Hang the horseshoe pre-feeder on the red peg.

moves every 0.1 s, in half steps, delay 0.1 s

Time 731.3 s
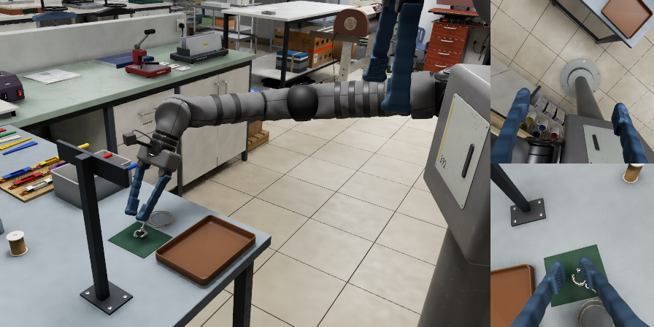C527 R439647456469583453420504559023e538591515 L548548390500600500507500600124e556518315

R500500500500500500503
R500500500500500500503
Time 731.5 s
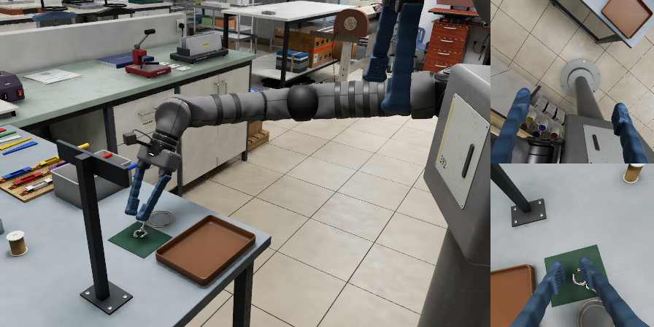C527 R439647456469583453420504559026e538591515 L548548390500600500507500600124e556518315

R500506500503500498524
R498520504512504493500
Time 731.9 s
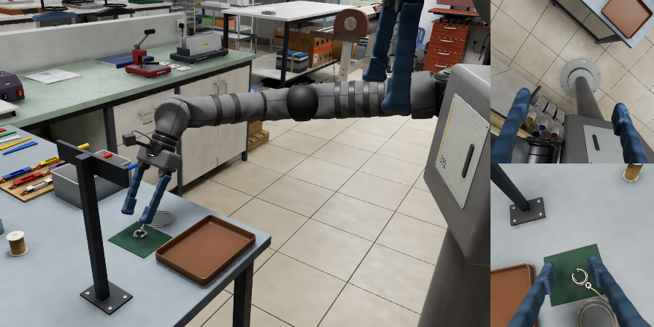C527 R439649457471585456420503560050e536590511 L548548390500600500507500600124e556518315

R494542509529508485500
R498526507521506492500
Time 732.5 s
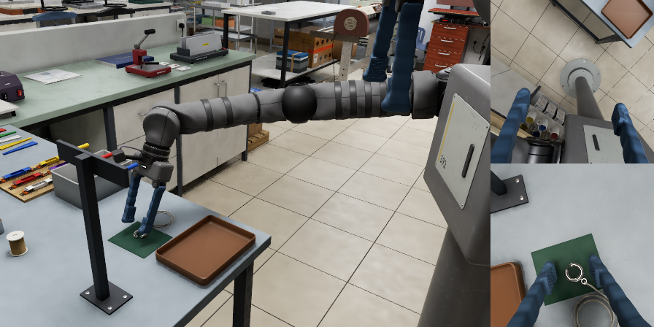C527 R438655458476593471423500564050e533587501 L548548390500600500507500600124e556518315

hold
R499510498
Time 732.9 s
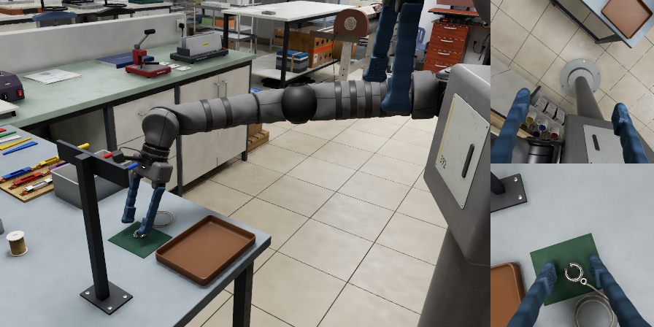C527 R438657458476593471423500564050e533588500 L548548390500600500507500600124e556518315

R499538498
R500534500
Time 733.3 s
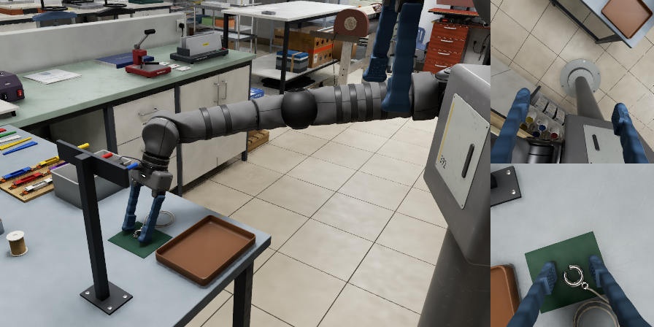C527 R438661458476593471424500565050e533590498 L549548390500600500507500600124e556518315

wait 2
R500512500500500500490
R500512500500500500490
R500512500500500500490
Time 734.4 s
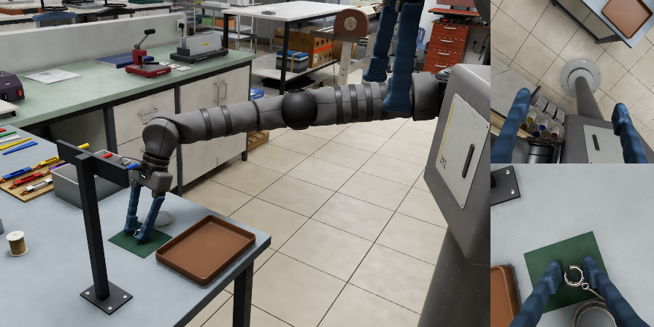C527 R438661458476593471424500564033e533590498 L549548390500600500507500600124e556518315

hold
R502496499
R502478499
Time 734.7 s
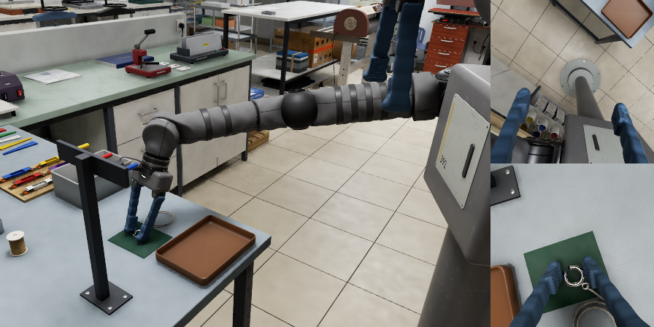C527 R438661458476593471424500564032e533590498 L549548390500600500507500600124e556518315

R504446495490502503500
R506420491479502508500
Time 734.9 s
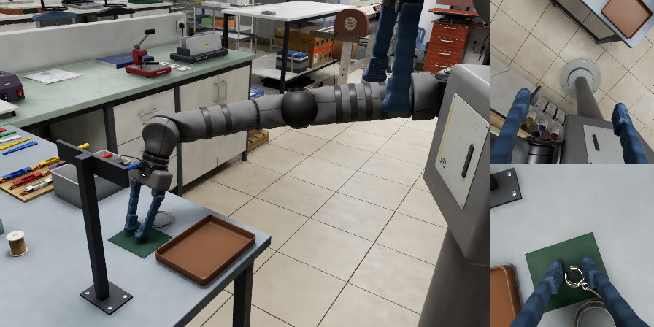C527 R438659457475592471424500565025e534589500 L548548390500600500507500600124e556518315

R508406487468504511500
R507430490473502511500
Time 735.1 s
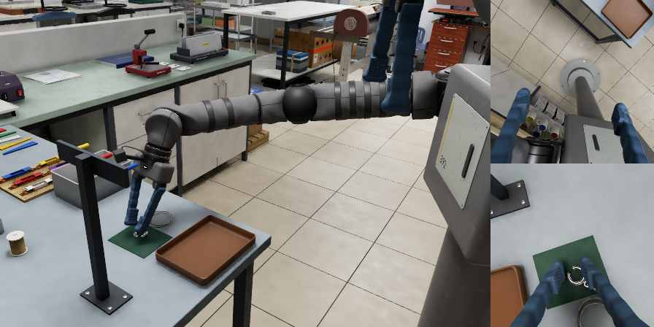C527 R438651456472589464424503565025e535588508 L548548390500600500507500600124e556518315

hold
hold
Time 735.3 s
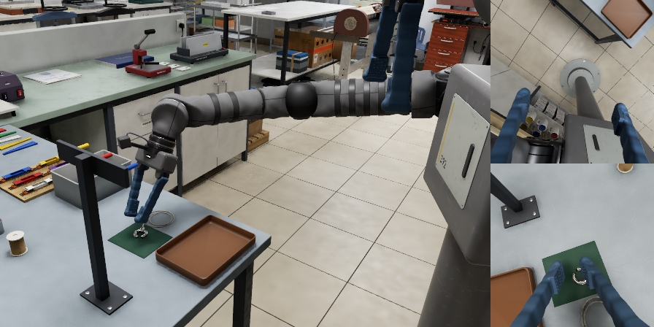C527 R439647456470586458425505565025e536589513 L548548390500600500507500600124e556518315

hold
hold
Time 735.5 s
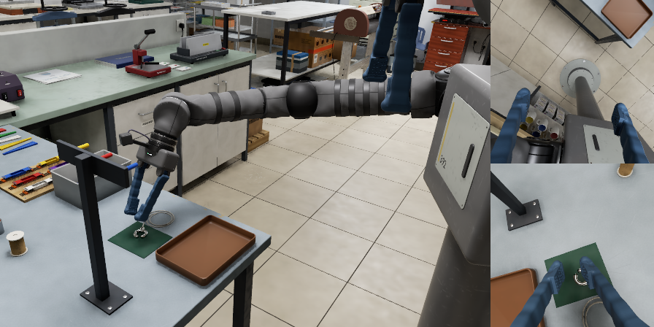C527 R439647456469585458425505565025e537589513 L548548390500600500507500600124e556518315

hold
R498508504504498499525
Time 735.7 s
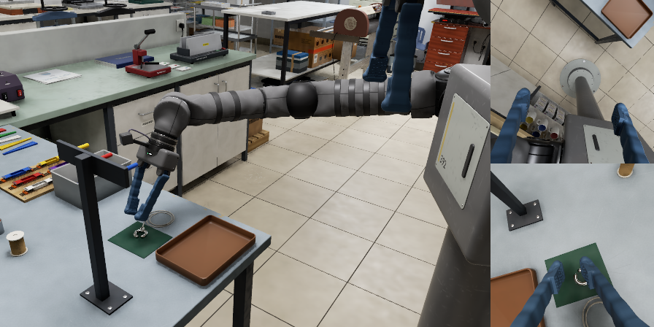C527 R439647456469585458424505565025e537589513 L548548390500600500507500600124e556518315

R497516510508498497500
R495530514514496495500
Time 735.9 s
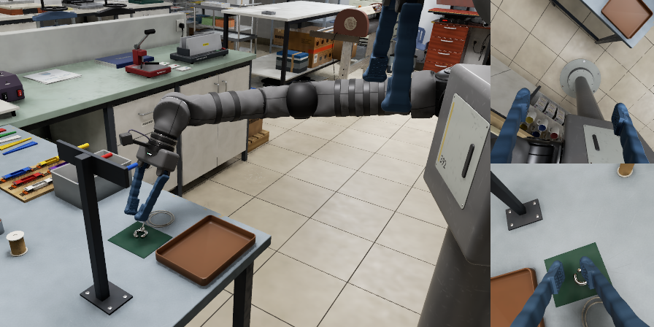C527 R439647456470586459424505565025e536589512 L548548390500600500507500600124e556518315

R495542514520494493500
R498550511521492492500
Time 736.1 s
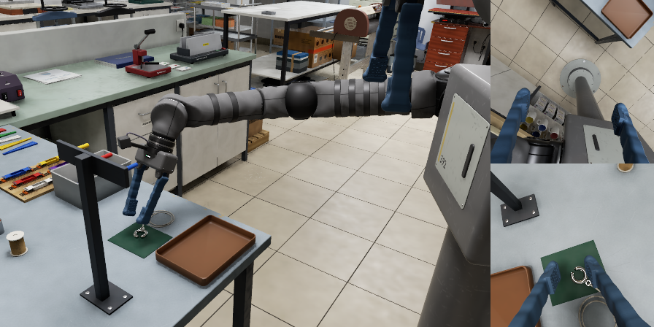C527 R438650457472588462423503564049e535588509 L548548390500600500507500600124e556518315

R500552507521492492500
R501548504
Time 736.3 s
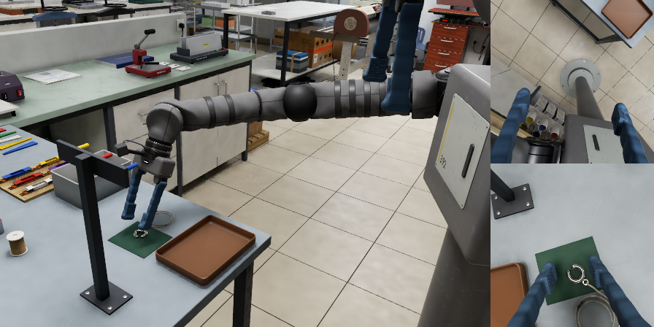C527 R438655458475591467422502562050e534588503 L548548390500600500507500600124e556518315

R501542502510498497500
R500534500
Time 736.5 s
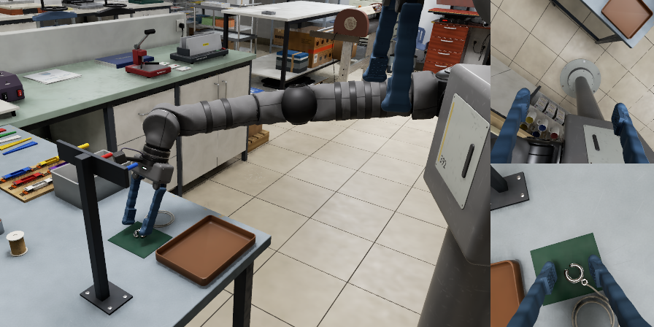C527 R438658458477592469421501562050e533589500 L548548390500600500507500600124e556518315

R500524500
hold
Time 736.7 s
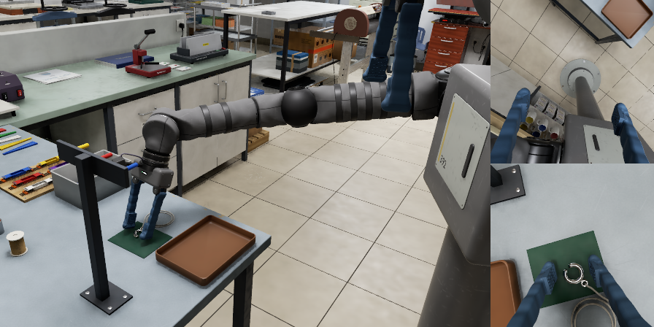C527 R438661458477593470421500562050e533590499 L548548390500600500507500600124e556518315

R498506501500500500500
hold
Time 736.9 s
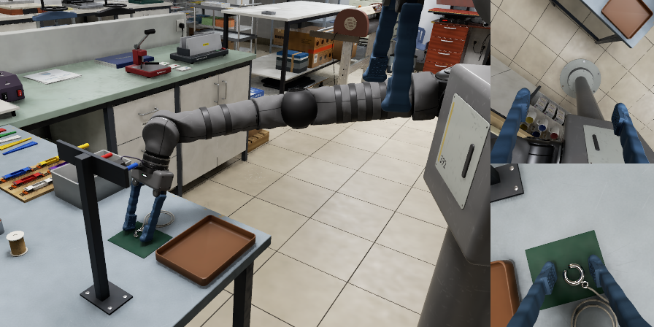C527 R438661458477593471421500562050e533590498 L548548390500600500507500600124e556518315

hold
R500500500
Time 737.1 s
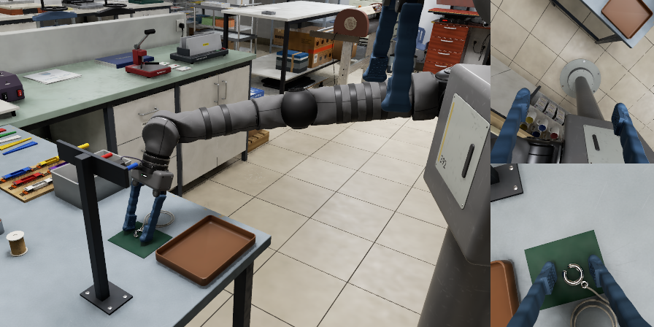C527 R438661458477593470421500562050e533590498 L548548390500600500507500600124e556518315

hold
R500500500500500500481
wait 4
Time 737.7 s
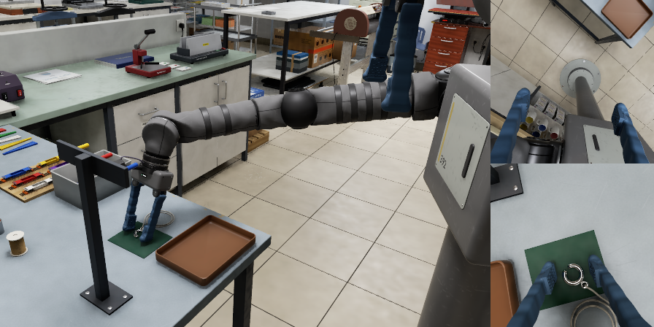C527 R438661458477593470421500562047e533590498 L548548390500600500507500600124e556518315

hold
hold
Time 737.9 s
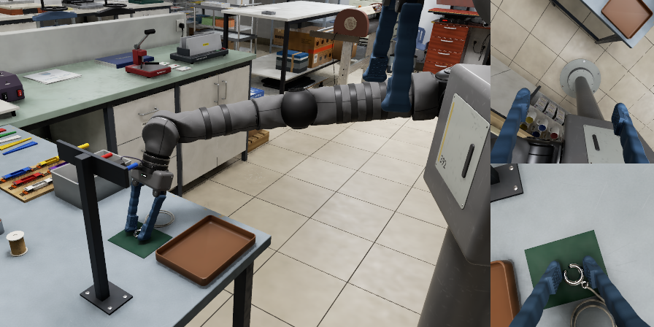C527 R438661458477593470421500562033e533590498 L548548390500600500507500600124e556518315

hold
R506500498500502500500
R516500495500504500500
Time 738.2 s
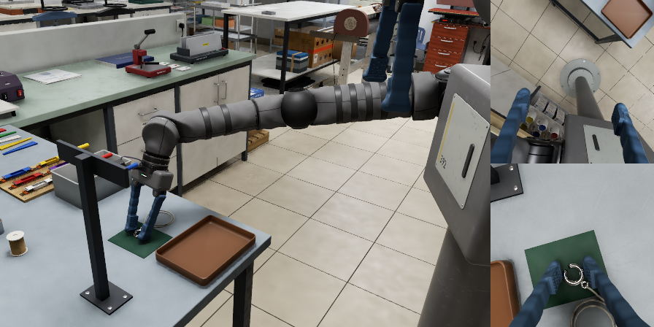C527 R438661458477593470421500562033e533590499 L548548390500600500507500600124e556518315

R532502493500508500500
R549504488500512500500
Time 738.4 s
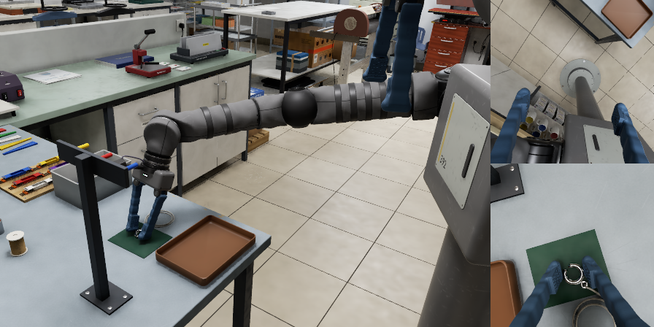C527 R440661458476593471422500563032e534590503 L548548390500600500507500600124e556518315

R556504488500514500500
R559504485499514498500
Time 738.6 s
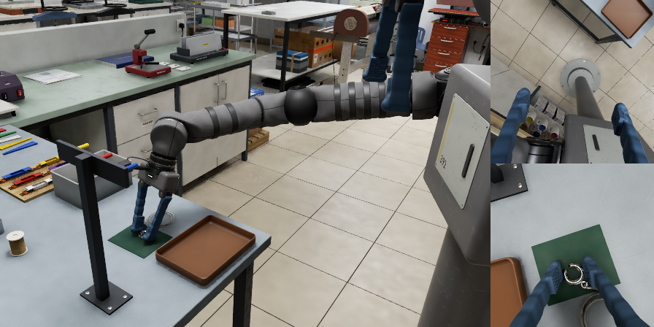C527 R444661457475593472425499566031e536591510 L548548390500600500507500600124e556518315

R549504488499512498500
R536504491499510498500
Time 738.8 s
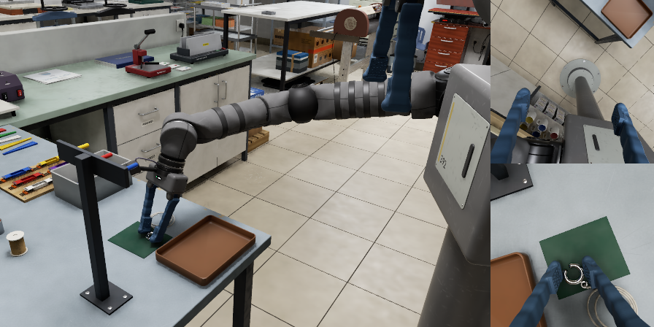C527 R448661456474593473427499569031e538591515 L548548390500600500507500600124e556518315

R522504493
hold
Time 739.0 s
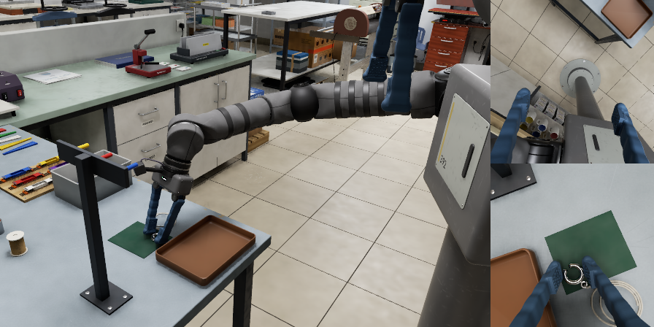C527 R450661456473593474429499570031e538592517 L548548390500600500507500600124e556518315

hold
hold
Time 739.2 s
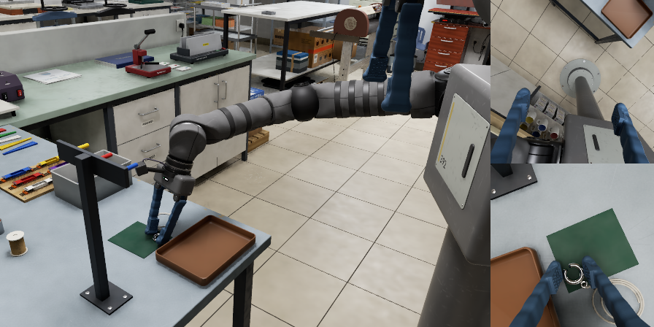C527 R451661455473593474429499571031e538592517 L548548390500600500507500600124e556518315

hold
R502502499499500498509
R502502499500498497500
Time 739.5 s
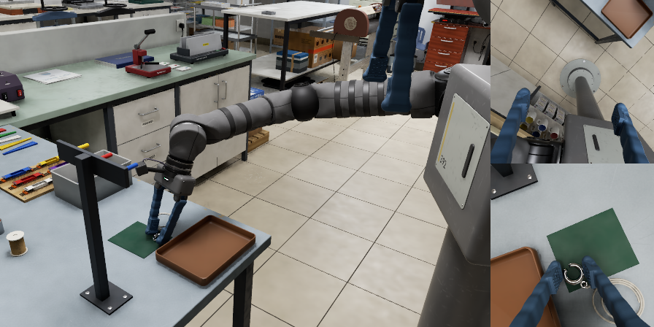C527 R451661455473593474429500571031e538592517 L548548390500600500507500600124e556518315

R503504500510492493500
R504506502520486487500
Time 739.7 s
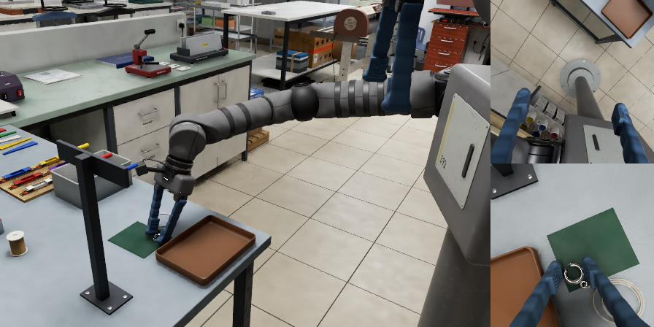C527 R451661455475593474428500570040e538591516 L548548390500600500507500600124e556518315

R504504502528480484500
R505504504533478480500
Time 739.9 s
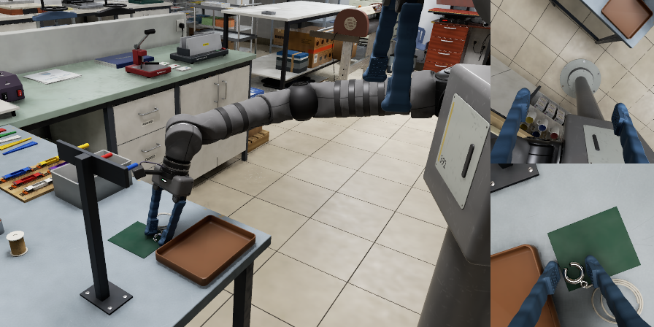C527 R451662455480596480425498566040e536589511 L548548390500600500507500600124e556518315

R505502504534476479500
R505502504534476479500
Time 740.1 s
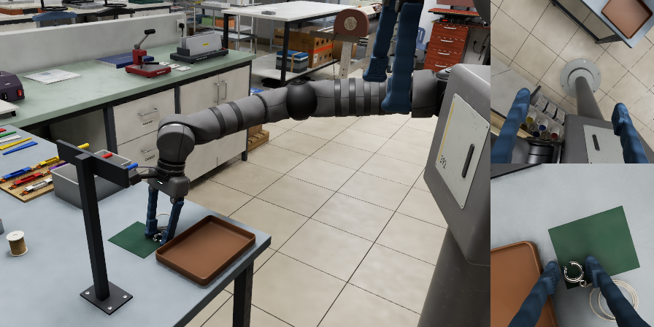C527 R452662456488599490420497559040e533586503 L548548390500600500507500600124e556518315

R505502504530480483500
R505504504525484486500
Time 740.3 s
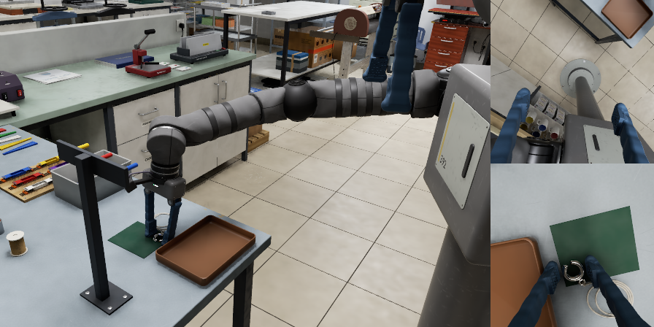C527 R452662456492600495417496555040e532584494 L548548390500600500507500600124e556518315

R502506503516490491500
R501510502
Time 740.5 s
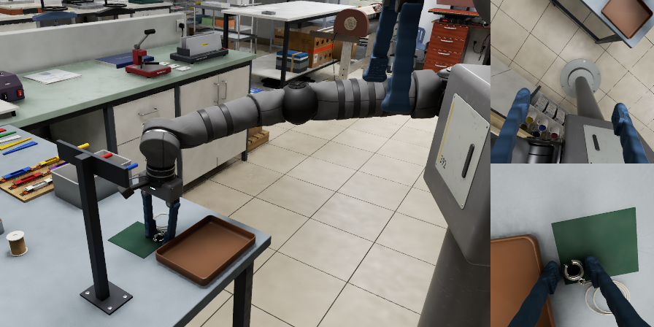C527 R453663456496600501414496552040e532584487 L548548390500600500507500600124e556518315

hold
hold
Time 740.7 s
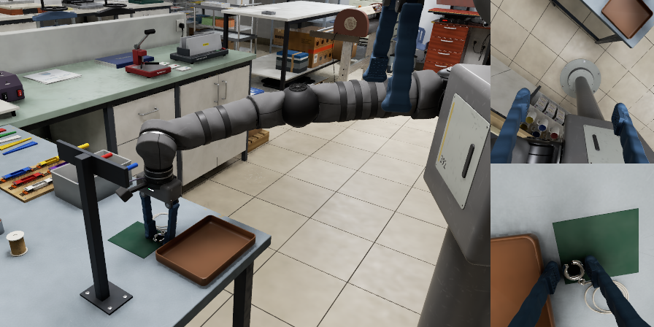C527 R453663456497600502414496551040e532584485 L549548390500600500507500600124e556518315

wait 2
R501510502500500500485
hold
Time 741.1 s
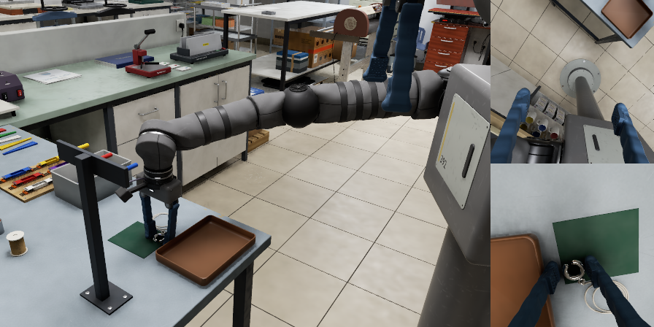C527 R453663456497600502414496551040e532584484 L549548390500600500507500600124e556518315

hold
hold
